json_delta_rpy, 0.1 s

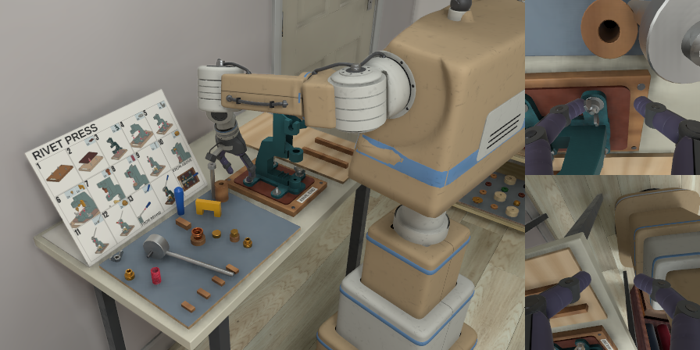R 247 -280 98, 3 24 -97, -99 17 1, 45, tips 0 -31 146, 0 30 146. L 474 158 54, 3 -24 -97, 98 18 -1, 49, tips 0 31 146, 0 -35 147. Base. Camera -436 931 853, 60 -57 -56, -69 -73 0

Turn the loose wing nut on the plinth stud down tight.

{"left": {"position": {"x": 0.2, "y": 0.3, "z": 0.3}, "grip": 0.27}}
